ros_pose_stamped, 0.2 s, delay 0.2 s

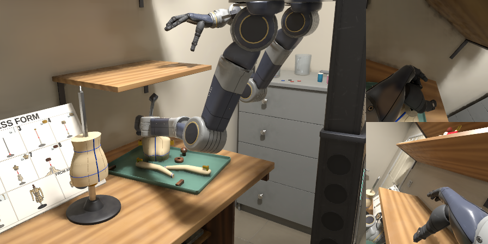R 484 -98 465, 38 55 -74, 57 49 66, 96, tips 15 -12 123, 21 106 124, 4 106 125, -13 107 122, -28 104 102. L 592 -52 135, 6 -94 -34, -100 -7 0, 37, tips 15 -11 124, 15 -82 125, 6 -44 74, -10 -40 66, -21 -39 59. Base. Camera -227 1043 560, 51 -81 -30, -85 -52 -3
right_pose: {position: {x: 0.4839, y: -0.0976, z: 0.4650}, orientation: {x: 0.360, y: 0.861, z: 0.351, w: 0.075}}
right_gripper: {position: 0.0960}
right_thumb: {thumb_x: 0.0149, thumb_y: -0.0120, thumb_z: 0.1231}
right_index: {index_x: 0.0211, index_y: 0.1056, index_z: 0.1242}
right_middle: {middle_x: 0.0040, middle_y: 0.1063, middle_z: 0.1253}
right_ring: {ring_x: -0.0125, ring_y: 0.1067, ring_z: 0.1216}
right_little: {little_x: -0.0281, little_y: 0.1044, little_z: 0.1022}
left_pose: {position: {x: 0.5919, y: -0.0520, z: 0.1350}, orientation: {x: 0.599, y: -0.560, z: 0.417, w: 0.392}}
left_gripper: {position: 0.0366}
left_thumb: {thumb_x: 0.0149, thumb_y: -0.0113, thumb_z: 0.1243}
left_index: {index_x: 0.0148, index_y: -0.0820, index_z: 0.1254}
left_middle: {middle_x: 0.0059, middle_y: -0.0439, middle_z: 0.0744}
left_ring: {ring_x: -0.0099, ring_y: -0.0404, ring_z: 0.0664}
left_little: {little_x: -0.0212, little_y: -0.0387, little_z: 0.0595}
base: {forward: 0.0000, left: 0.0000, turn_left: 0.000}

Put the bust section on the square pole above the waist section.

right_pose: {position: {x: 0.4840, y: -0.0976, z: 0.4650}, orientation: {x: 0.360, y: 0.861, z: 0.351, w: 0.076}}
left_pose: {position: {x: 0.5887, y: -0.0370, z: 0.1412}, orientation: {x: 0.598, y: -0.555, z: 0.430, w: 0.387}}
left_gripper: {position: 0.0314}
left_thumb: {thumb_x: 0.0154, thumb_y: -0.0173, thumb_z: 0.1238}
left_index: {index_x: 0.0154, index_y: -0.0760, index_z: 0.1249}
left_middle: {middle_x: 0.0059, middle_y: -0.0439, middle_z: 0.0734}
left_ring: {ring_x: -0.0099, ring_y: -0.0404, ring_z: 0.0649}
left_little: {little_x: -0.0209, little_y: -0.0386, little_z: 0.0594}
base: {forward: 0.0000, left: 0.0001, turn_left: 0.000}
